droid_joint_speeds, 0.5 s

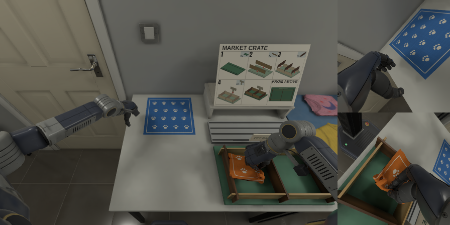R joints 85 55 -94 95 69 -87 -79, 358 -357 92, -1 -38 -92, 0 92 -38, 0, tips 15 36 125, 21 50 126, 5 50 125, -13 47 122, -27 49 109. L joints 43 67 -100 73 51 -41 31, 605 186 95, 0 0 -100, -97 26 0, 62, tips 15 -8 124, 21 -86 126, 4 -85 126, -13 -86 121, -27 -88 109. Torso joints 671. Base. Head 0 50. Camera 111 0 728, 64 0 -77, 0 -100 0

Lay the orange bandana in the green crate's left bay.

[0.00, -0.08, -0.15, -0.20, -0.25, 0.19, -0.09, 1.00, 0.000, 0.000, 0.000, 0.000, 0.000, 0.000, 0.000, 0.000, 0.000, 0.000, 0.000, 0.000, 0.000, 0.000, 0.000, 0.00, 0.00, 0.00, 0.00, 0.00, 0.00, 0.00, 0.35, 0.000, 0.000, 0.000, 0.000, 0.000, 0.000, 0.000, 0.000, 0.000, 0.000, 0.000, 0.000, 0.000, 0.000, 0.000, 0.000, 0.000, 0.000, 0.000, 0.00, 0.00]
